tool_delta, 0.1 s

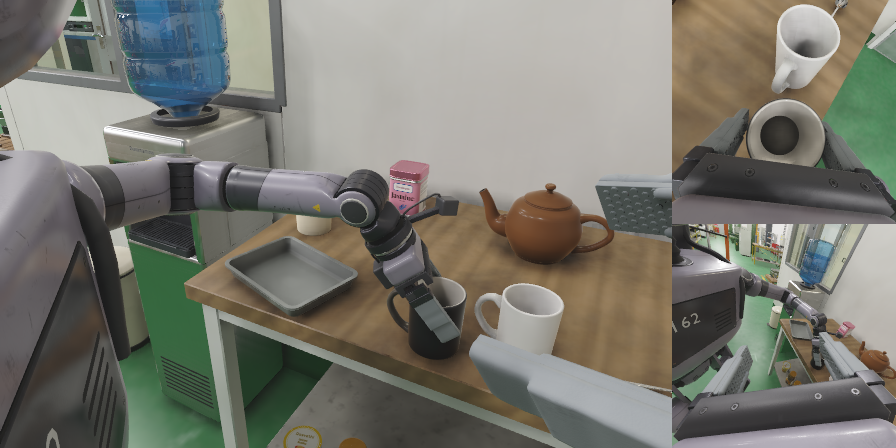R 102 113 172, -55 27 79, 68 -41 61, 94. L 151 423 573, 57 82 -6, -9 -1 -100, 94. Camera 488, 0 44 90, 100 1 0

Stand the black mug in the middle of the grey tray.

R500500500 L499500505500500500474
